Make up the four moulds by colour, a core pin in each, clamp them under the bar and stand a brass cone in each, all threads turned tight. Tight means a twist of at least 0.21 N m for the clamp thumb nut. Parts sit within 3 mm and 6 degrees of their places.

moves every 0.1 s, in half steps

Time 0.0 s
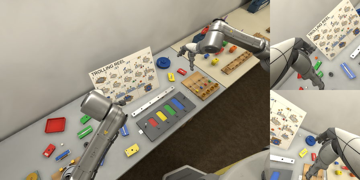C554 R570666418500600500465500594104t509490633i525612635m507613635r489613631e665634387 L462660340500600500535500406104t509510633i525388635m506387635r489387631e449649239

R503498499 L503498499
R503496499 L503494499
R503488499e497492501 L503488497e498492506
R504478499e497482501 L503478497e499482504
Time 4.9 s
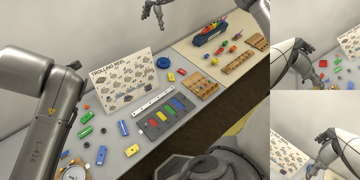C554 R519610427500600500440500580104t509490633i525612635m507613635r489613631e619578423 L438604322501600500560499420104t509510633i525388635m506387635r489387631e453592221

hold
hold
R503500497
R498504493494500504500
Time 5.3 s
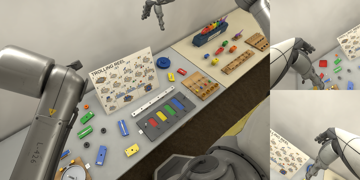C554 R519610426500600500440500580104t509490633i525612635m507613635r489613631e619578423 L438603321500600500560500420104t509510633i525388635m506387635r489387631e453592221

R491510482487498508500
R486514470481498515500e503522505
R480514456472498522500e506528506 L504498499
R478514443462498528500e510538507
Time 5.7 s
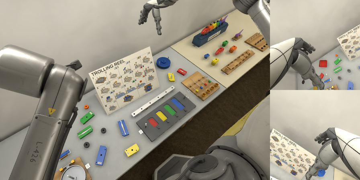C554 R515613420490598486439505579104t509490633i525612635m507613635r489613631e620582424 L438604321500600500560500420104t509510633i525388635m506387635r489387631e453592221

R474510431450500530500e508550509
R472502424440504536500e516558509
R473486420428506540500e518566508
R480466418417510543500e529572507
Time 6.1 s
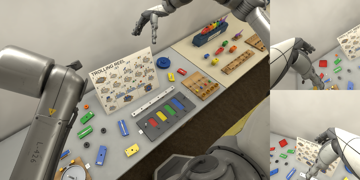C554 R507613402466578448437522574104t509490633i525612635m507613635r489613631e623593426 L438604321500600500560500420104t509510633i525388635m506387635r489387631e453592221

R493440424404514543500e534574505
R508416435395516540500e539572502
R522398459386516535500e542570499
R533388489377520530500e545570496
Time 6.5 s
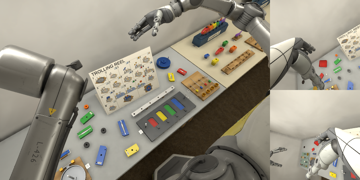C554 R506594387444512418434553553104t509490633i525612635m507613635r489613631e632607426 L438604321500600500560500420104t509510633i525388635m506387635r489387631e453592221

R541386528367522527500e551574491
R550396568360524523500e552574487
R556416606359524516500e555568484
R558440621365520509500e557550485
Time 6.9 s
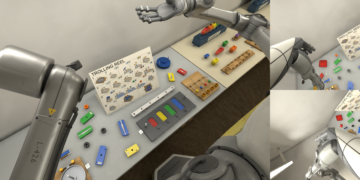C554 R515569402435436459429571500104t509490633i525612635m506613635r489613631e645619424 L438604321501600500560500420104t509510633i525388635m506387635r489387631e453592221

R554462620375514502500e548524488
R546484613383510498500e543510491
R540508611385510493500
R535536606386512489500
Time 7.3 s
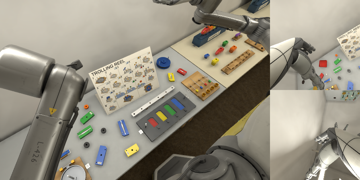C554 R525565430433432529429549450104t509490633i525612635m506613635r489613631e656620422 L438604321500600500560500420104t509510633i525388635m506387635r489387631e453592221

R537560596389512487500e543492491
R538584579390514484500e539494489
R539604561392514478500e539486489
R542616539395516475500e539482489
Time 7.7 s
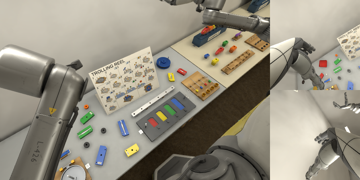C554 R532584450433484572426508433104t509490633i525612635m506613635r489613631e666617420 L438603322500600500560500420104t509510633i525388635m506387635r489387631e453592221

R545624517400518472500e539476489
R550624501407518470500e537474489
R558618489414518468500e533468489
R566610479421520466500e533460489
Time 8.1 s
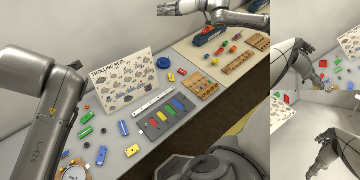C554 R543614451446549568417481448104t509490633i525612635m506613635r489613631e675612417 L438603322500600500560500420104t509510633i525388635m506387635r489387631e453592221

R570600470429520465500e531460489
R572586460436518465500e529464488
R570574451441518467500
R567562448445516468500
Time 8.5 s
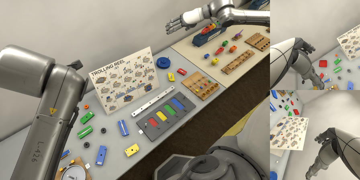C554 R559636442472587541406483470104t509490633i525612635m507613635r489613631e682604414 L438603322500600500560500420104t509510633i525388635m506387635r489387631e453593221

R563548449452514472500
R556538451459512476500
R550530455465510478500
R542520461471508480500
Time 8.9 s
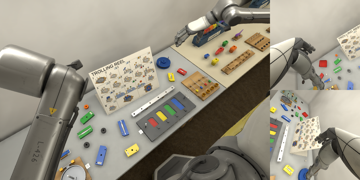C554 R572646431491599512402494483104t509490633i525612635m507613635r489613631e687599411 L438603322500600500560500420104t509510633i525388635m506387635r489387631e453593221

R531512470478506484500
R522508478484504491500
R512504487491502495500
R506500494
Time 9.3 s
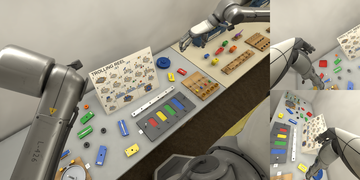C554 R578648425500600500401500487104t509490633i525612635m506613635r489613631e688598410 L438603322500600500560500420104t509510633i525388635m506387635r489387631e453593221

hold
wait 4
R503496497
hold
hold
